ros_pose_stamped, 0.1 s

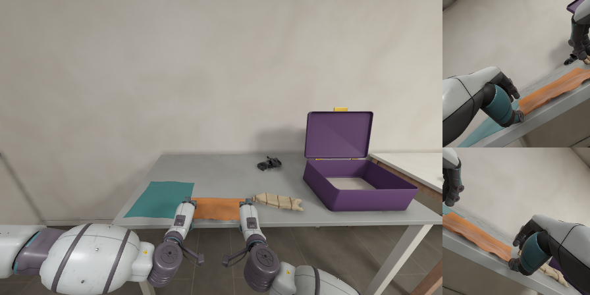R 750 -98 839, 74 -3 -68, 68 -3 74, 33, tips 21 31 153, 30 85 154, 6 85 154. L 757 128 841, 73 -3 -68, -68 3 -73, 33, tips 21 -32 153, 30 -85 155, 6 -85 154. Base. Head 0 24. Camera 239 0 1389, 91 0 -41, 0 -100 0
right_pose: {position: {x: 0.7500, y: -0.0981, z: 0.8394}, orientation: {x: 0.661, y: 0.634, z: 0.279, w: 0.290}}
right_gripper: {position: 0.0332}
right_thumb: {thumb_x: 0.0212, thumb_y: 0.0312, thumb_z: 0.1528}
right_index: {index_x: 0.0295, index_y: 0.0848, index_z: 0.1543}
right_middle: {middle_x: 0.0059, middle_y: 0.0849, middle_z: 0.1544}
left_pose: {position: {x: 0.7570, y: 0.1279, z: 0.8413}, orientation: {x: -0.634, y: 0.662, z: -0.289, w: 0.277}}
left_gripper: {position: 0.0333}
left_thumb: {thumb_x: 0.0209, thumb_y: -0.0315, thumb_z: 0.1534}
left_index: {index_x: 0.0296, index_y: -0.0850, index_z: 0.1549}
left_middle: {middle_x: 0.0060, middle_y: -0.0854, middle_z: 0.1544}
base: {forward: 0.0000, left: 0.0000, turn_left: 0.000}
head: {pan: 0.000, tilt: 0.420}

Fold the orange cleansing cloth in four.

right_pose: {position: {x: 0.7461, y: -0.0986, z: 0.8509}, orientation: {x: 0.662, y: 0.644, z: 0.267, w: 0.274}}
right_gripper: {position: 0.0439}
right_thumb: {thumb_x: 0.0212, thumb_y: 0.0246, thumb_z: 0.1528}
right_index: {index_x: 0.0295, index_y: 0.0914, index_z: 0.1543}
right_middle: {middle_x: 0.0059, middle_y: 0.0916, middle_z: 0.1544}
left_pose: {position: {x: 0.7539, y: 0.1297, z: 0.8528}, orientation: {x: -0.638, y: 0.666, z: -0.279, w: 0.267}}
left_gripper: {position: 0.0410}
left_thumb: {thumb_x: 0.0209, thumb_y: -0.0261, thumb_z: 0.1534}
left_index: {index_x: 0.0296, index_y: -0.0900, index_z: 0.1549}
left_middle: {middle_x: 0.0060, middle_y: -0.0899, middle_z: 0.1544}
